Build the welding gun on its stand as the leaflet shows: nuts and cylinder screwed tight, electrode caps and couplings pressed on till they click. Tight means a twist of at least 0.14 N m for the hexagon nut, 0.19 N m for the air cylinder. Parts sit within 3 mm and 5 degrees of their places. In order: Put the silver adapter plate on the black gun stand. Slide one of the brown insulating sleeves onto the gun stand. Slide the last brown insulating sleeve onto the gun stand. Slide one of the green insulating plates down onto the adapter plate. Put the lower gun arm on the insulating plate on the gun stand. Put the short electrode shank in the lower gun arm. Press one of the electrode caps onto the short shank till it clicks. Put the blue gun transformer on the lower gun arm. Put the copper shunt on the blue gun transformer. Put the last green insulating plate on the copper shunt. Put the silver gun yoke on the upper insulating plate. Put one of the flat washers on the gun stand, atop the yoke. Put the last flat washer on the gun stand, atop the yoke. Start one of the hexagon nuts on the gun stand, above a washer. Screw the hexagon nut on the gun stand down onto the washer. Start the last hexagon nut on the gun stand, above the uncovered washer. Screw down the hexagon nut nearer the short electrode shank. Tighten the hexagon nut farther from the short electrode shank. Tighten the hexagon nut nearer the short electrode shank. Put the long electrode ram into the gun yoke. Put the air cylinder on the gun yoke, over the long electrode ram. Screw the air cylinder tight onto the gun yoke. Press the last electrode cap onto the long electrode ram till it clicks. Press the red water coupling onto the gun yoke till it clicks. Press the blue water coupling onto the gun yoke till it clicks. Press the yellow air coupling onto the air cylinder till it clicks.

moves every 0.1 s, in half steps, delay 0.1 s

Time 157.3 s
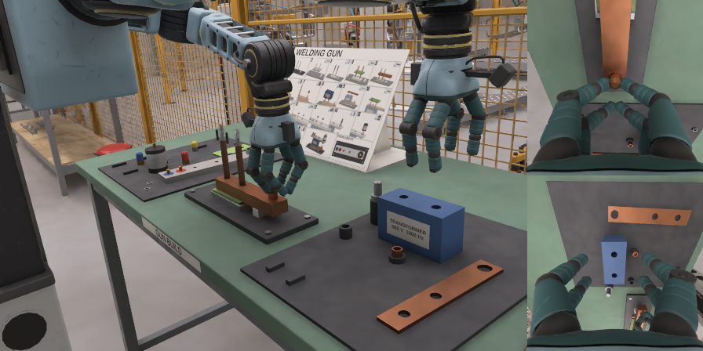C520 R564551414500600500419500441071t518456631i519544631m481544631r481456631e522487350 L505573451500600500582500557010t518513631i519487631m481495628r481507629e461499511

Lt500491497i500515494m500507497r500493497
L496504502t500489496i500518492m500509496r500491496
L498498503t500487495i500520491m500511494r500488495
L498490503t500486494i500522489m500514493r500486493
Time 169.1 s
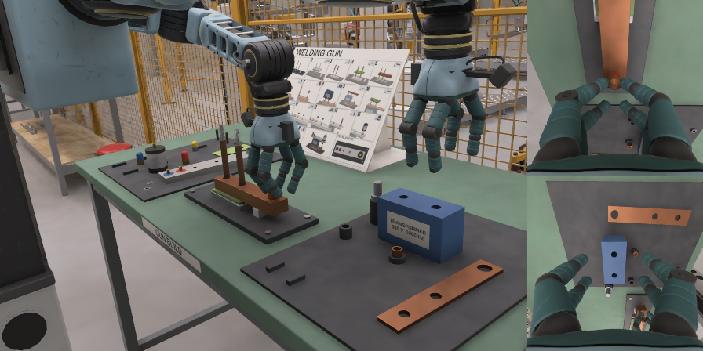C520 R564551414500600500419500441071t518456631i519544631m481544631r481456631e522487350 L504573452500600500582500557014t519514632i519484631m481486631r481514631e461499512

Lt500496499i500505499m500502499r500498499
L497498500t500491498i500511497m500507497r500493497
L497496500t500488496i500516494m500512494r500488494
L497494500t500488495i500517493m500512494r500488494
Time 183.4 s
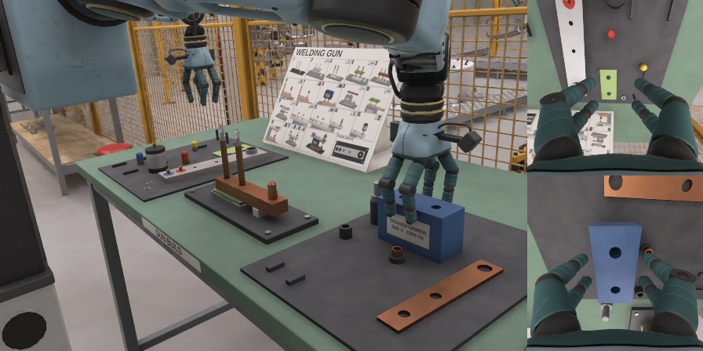C520 R559575423500600500419500441071t518456631i519544631m481544631r481456631e526494358 L458551573500600500440500580050t518533631i519467631m481467631r481533631e385486555

R498518499
hold
hold
hold
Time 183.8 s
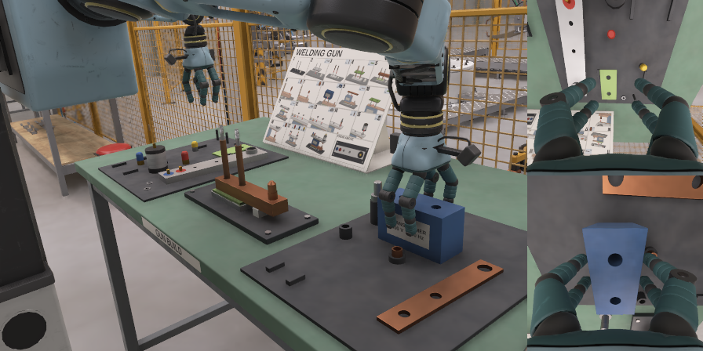C520 R558579423500600500419500441071t518456631i519544631m481544631r481456631e526496359 L458551573500600500440500580050t518533631i519467631m481467631r481533631e385486555

Rt500506500i500495500m500495500r500506500
Rt500512500i500489500m500488500r500512500
Rt500512500
Rt500512500i500489500m500488500r500512500
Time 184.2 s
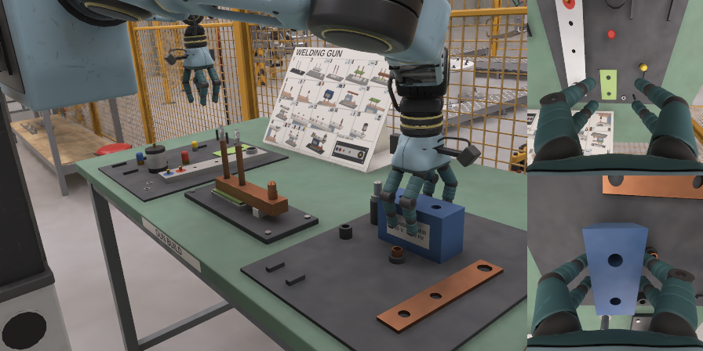C520 R558579423500600500419500441058t518464631i519538632m481538631r481463631e526496359 L458551573500600500440500580050t518533631i519467631m481467631r481533631e385486555

Rt500501500i500497500m500497500r500503500
Rt500510498i500484497m500484497r500515497
Rt500521494i500468490m500468490r500531490
Rt500529490i500457483m500457483r500542483
Rm500458483
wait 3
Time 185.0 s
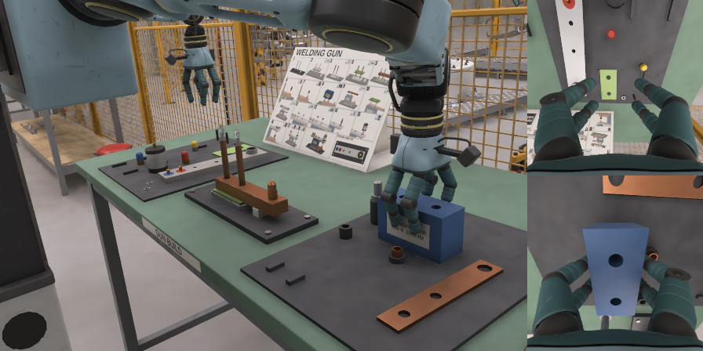C520 R559579423500600500419500441049t518468631i519534631m481533631r481468631e526496359 L458551573500600500440500580050t518533631i519467631m481467631r481533631e385486555

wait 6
R497494498
R497488498
R497478498
R497464498
R498432499
R496398502
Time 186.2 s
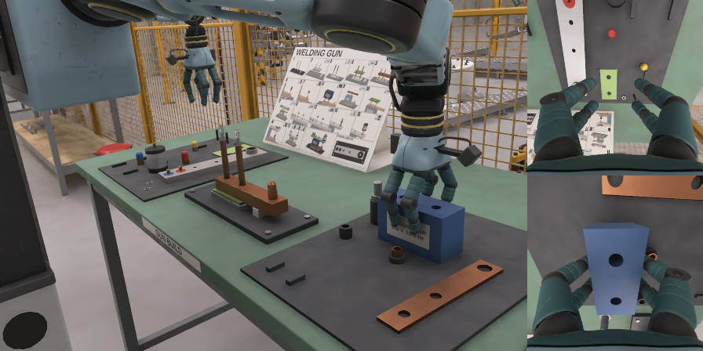C520 R559579423500600500419500441049t518468631i519534631m481534631r481468631e526496358 L459552573499600500440500580050t518533631i519467631m481467631r481533631e384486555

R489374509
R478352517
R458360532
R440380546500500500500e511474515
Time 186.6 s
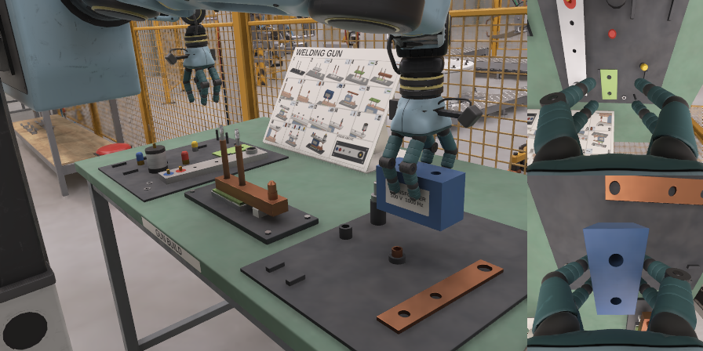C520 R558563423500600500419500441049t518468631i519534631m481534631r481468631e525491355 L459551573499600500440499580050t518533631i519467631m481467631r481533631e384486555

R417410562e518486530
R404430574e525492545
R393442581e528498557
R390450584e531496566
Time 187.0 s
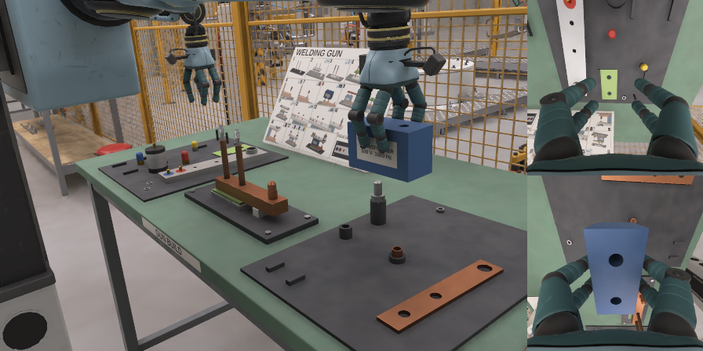C520 R546548432500600500419500442049t518468631i519534631m481534631r481468631e527488358 L459551573499600500440499580050t518533631i519467631m481467631r481533631e384485555

R390450584e532496579
R389450581e531492591
R391448582502500501500e528488598
R391448582e524490605
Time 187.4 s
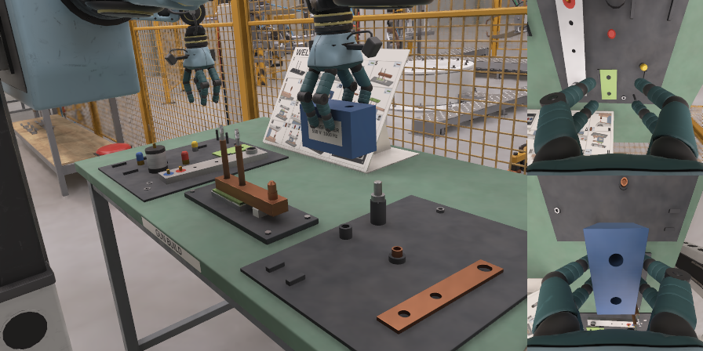C520 R529542446500600500419500442049t518468631i519534631m481534631r481468631e532488370 L459552573499600500440500580050t518533631i519467631m481467631r481533631e384485555

R391448582e518480613
R389446581
R389448581
R389446581
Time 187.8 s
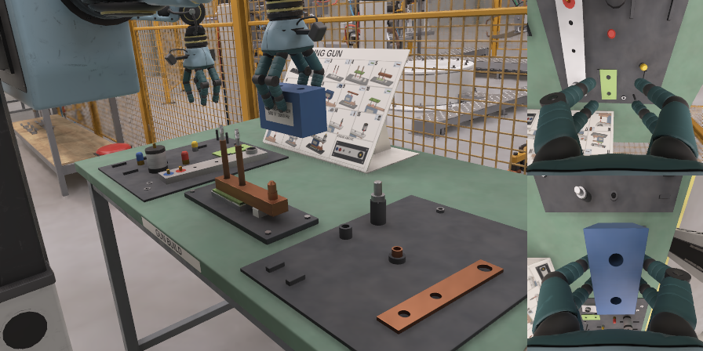C520 R511535460500600500419500442049t518468631i519534631m481534631r481468631e535486388 L459552573499600500440500580050t518533631i519467631m481467631r481533631e384485555

R389448581
R393452579
R404470570
R422492555
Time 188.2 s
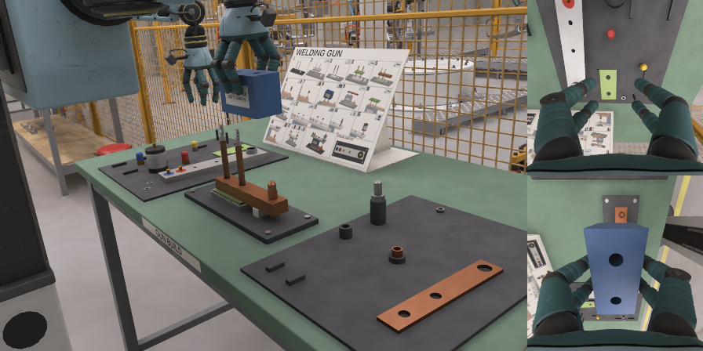C520 R493529475500600499419500442049t518468631i519534631m481534631r481468631e532483410 L458552573500600500440500580050t518533631i519467631m481467631r481533631e384485555

R448518532
R472532515
R490526503
R498510496
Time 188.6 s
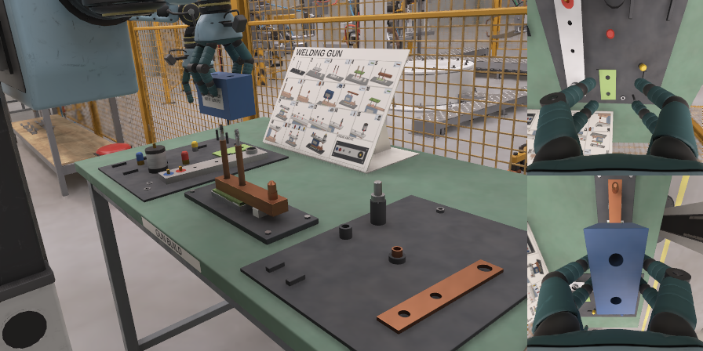C520 R482533482500600500419500442049t518468631i519534631m481534631r481468631e528484421 L458552574500600500440500580050t518533631i519467631m481467631r481533631e384485555

hold
hold
hold
hold
